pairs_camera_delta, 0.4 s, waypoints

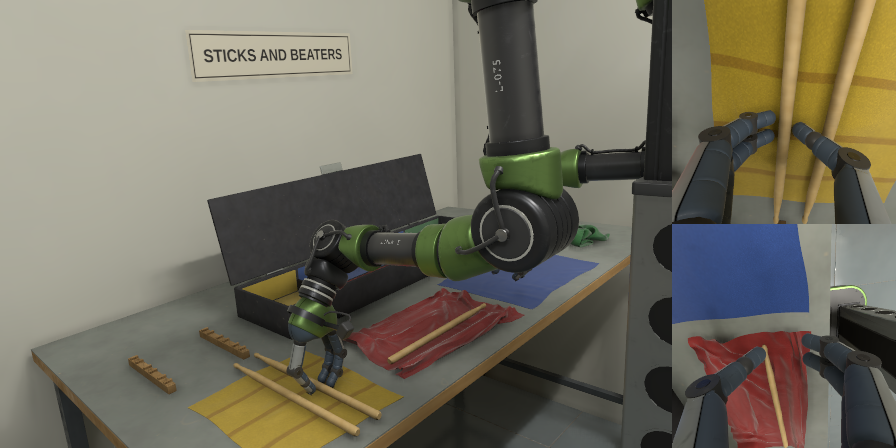R 375 100 1172, 8 97 24, 66 12 -74, 39, tips 0 -29 145, 12 28 147, -12 28 147. L -30 271 922, 8 97 23, -73 22 -65, 19, tips 0 18 145, 12 -18 146, -12 -18 146. Base. Camera 1295, -8 -97 -24

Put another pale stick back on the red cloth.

R: grip=+1 thumb thumb_x=+0 thumb_y=+0 thumb_z=+0 index index_x=+0 index_y=+0 index_z=+0 middle middle_x=+0 middle_y=+0 middle_z=+1 | L: position x=+0 y=+1 z=+1 grip=-8 thumb thumb_x=+0 thumb_y=-4 thumb_z=+0 index index_x=+0 index_y=+4 index_z=+0 middle middle_x=+0 middle_y=+4 middle_z=+0 | base forward=+0 left=+0 turn_left=+0.0
